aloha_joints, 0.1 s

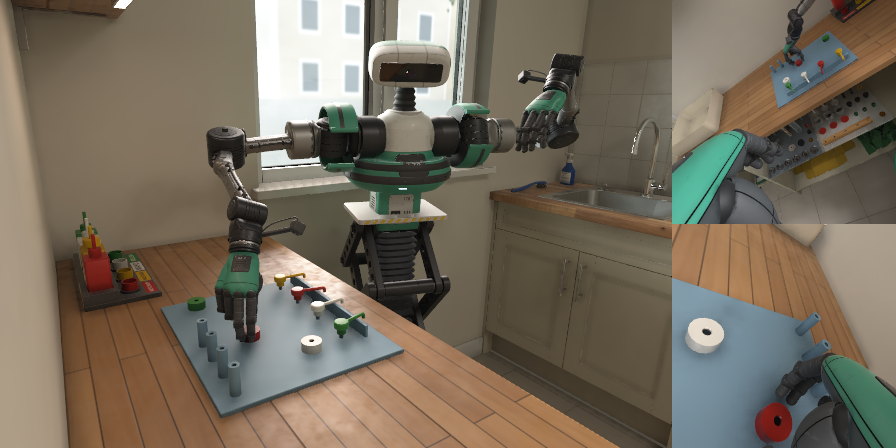R joints 76 84 -90 95 64 -41 38, 506 -485 32, 0 0 -100, 97 -24 0, 48, tips 14 15 124, 24 78 125, 7 79 126, -10 40 66, -22 40 59. L joints 113 91 -70 129 127 -84 -15, 299 236 337, 0 0 -100, -46 89 0, 96, tips 15 12 123, 21 -106 124, 4 -106 125, -13 -107 122, -28 -104 102. Torso joints 301. Base. Camera 1295 -510 438, -94 23 -26, 24 97 0
[1.974, 1.591, -1.225, 2.250, 2.222, -1.465, -0.267, 1.00, 0.015, 0.012, 0.123, 0.021, -0.106, 0.124, 0.004, -0.106, 0.125, -0.013, -0.107, 0.122, -0.028, -0.104, 0.102, 1.332, 1.464, -1.563, 1.656, 1.113, -0.720, 0.664, 0.50, 0.014, 0.015, 0.124, 0.024, 0.078, 0.125, 0.007, 0.079, 0.126, -0.010, 0.040, 0.066, -0.022, 0.040, 0.059, 0.301, 0.000, 0.000, 0.000]

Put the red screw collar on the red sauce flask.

[1.974, 1.593, -1.225, 2.250, 2.223, -1.466, -0.267, 1.00, 0.015, 0.012, 0.123, 0.021, -0.106, 0.124, 0.004, -0.106, 0.125, -0.013, -0.107, 0.122, -0.028, -0.104, 0.102, 1.318, 1.460, -1.569, 1.652, 1.097, -0.701, 0.680, 0.51, 0.015, 0.015, 0.124, 0.024, 0.078, 0.125, 0.007, 0.079, 0.126, -0.010, 0.040, 0.065, -0.021, 0.040, 0.058, 0.301, 0.000, 0.000, 0.000]
